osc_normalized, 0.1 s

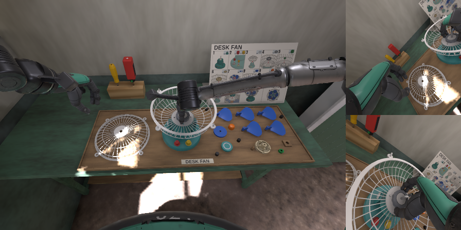R 469 -40 978, 0 -1 -100, 99 -14 1, 53, tips 17 13 124, 24 81 125, 6 82 125, -10 42 56, -22 41 51. L 409 253 1090, 0 0 -100, -98 22 0, 23, tips 15 -28 124, 24 -66 125, 7 -65 126, -10 -40 66, -21 -39 60. Base. Head 0 49. Camera 87 -1 1427, 64 0 -76, 0 -100 0

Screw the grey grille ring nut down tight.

[-0.002, 0.001, -0.003, -0.005, 0.009, 0.318, -0.18, 0.000, 0.000, 0.000, 0.000, 0.000, 0.000, 0.000, 0.000, 0.000, 0.000, 0.000, 0.000, 0.000, 0.000, 0.000, 0.000, 0.000, 0.000, 0.000, 0.000, 0.000, 0.53, 0.000, 0.000, 0.000, 0.000, 0.000, 0.000, 0.000, 0.000, 0.000, 0.000, 0.000, 0.000, 0.000, 0.000, 0.000, 0.000, 0.000, 0.000, 0.000, 0.000]
